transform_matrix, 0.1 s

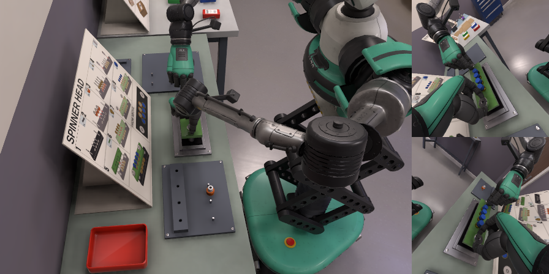R 472 -77 79, 1 -1 -100, 6 100 -1, 9, tips 16 30 124, 16 64 125, 7 44 63, -10 41 57, -22 41 51. L 472 79 81, 1 1 -100, -4 100 1, 9, tips 15 -30 124, 17 -63 126, 6 -44 64, -10 -42 57, -22 -41 51. Base. Camera 522 783 808, -9 -67 -74, -99 11 2
right matrix: -0.998 0.065 0.006 0.472 0.065 0.998 -0.006 -0.077 -0.006 -0.005 -1.000 0.079; gripper: 0.009; thumb: 0.016 0.030 0.124; index: 0.016 0.064 0.125; middle: 0.007 0.044 0.063; ring: -0.010 0.041 0.057; little: -0.022 0.041 0.051
left matrix: -0.999 -0.042 0.012 0.472 -0.042 0.999 0.013 0.079 -0.013 0.013 -1.000 0.081; gripper: 0.009; thumb: 0.015 -0.030 0.124; index: 0.017 -0.063 0.126; middle: 0.006 -0.044 0.064; ring: -0.010 -0.042 0.057; little: -0.022 -0.041 0.051
base: 0.000 0.000 0.000

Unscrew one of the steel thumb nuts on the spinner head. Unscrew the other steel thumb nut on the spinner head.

right matrix: -0.922 -0.387 0.007 0.472 -0.387 0.922 -0.002 -0.077 -0.006 -0.005 -1.000 0.079; gripper: 0.000; thumb: 0.016 0.052 0.117; index: 0.018 0.043 0.118; middle: 0.007 0.045 0.063; little: -0.021 0.041 0.051
left matrix: -0.914 -0.405 0.017 0.471 -0.405 0.914 0.011 0.080 -0.020 0.003 -1.000 0.081; gripper: 0.000; thumb: 0.021 -0.049 0.117; index: 0.019 -0.042 0.118; middle: 0.006 -0.045 0.063; ring: -0.010 -0.042 0.056; little: -0.022 -0.042 0.050
